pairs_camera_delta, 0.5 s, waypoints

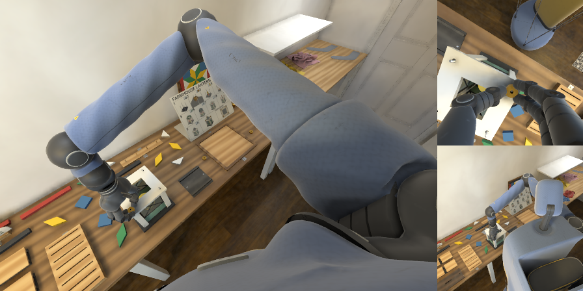R -338 242 701, 0 63 77, -32 73 -60, 10, tips 0 -17 176, 15 15 177, -15 16 177. Base. Camera 901, 0 -64 -77

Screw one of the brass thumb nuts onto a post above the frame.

position x=-1 y=+0 z=+0 rotation rx=+0.0 ry=+0.2 rz=+0.3 grip=+13 thumb thumb_x=+0 thumb_y=-7 thumb_z=+1 index index_x=+0 index_y=+8 index_z=+1 middle middle_x=+0 middle_y=+7 middle_z=+0 | base forward=+0 left=+0 turn_left=+0.0
